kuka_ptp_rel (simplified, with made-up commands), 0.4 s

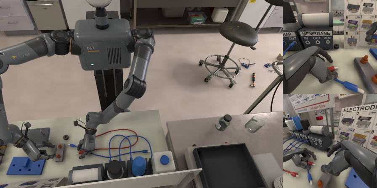R joints 83 75 -135 79 -148 -44 -74, 490 -324 953, -18 65 -74, 97 25 -1, 19, tips 26 20 124, 26 72 125, 6 40 65, -13 38 59. L joints 84 0 -133 82 15 -53 -172, 478 -190 864, 15 -54 -83, -96 -28 0, 20, tips 22 -20 124, 26 -72 125, 6 -40 65, -13 -38 59. Torso joints 794. Base. Camera 918 36 1937, -61 14 -78, 15 99 6

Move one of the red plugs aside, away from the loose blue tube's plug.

R: GRIP(19.1)
L: PTP_REL {A1 0.12, A2 0.82, A3 -0.32, A4 1.28, A5 -0.83, A6 -0.49, A7 0.69}
L: GRIP(19.0)
L: SET_thumb({thumb_x 0.7, thumb_y -2.1, thumb_z 0.3})
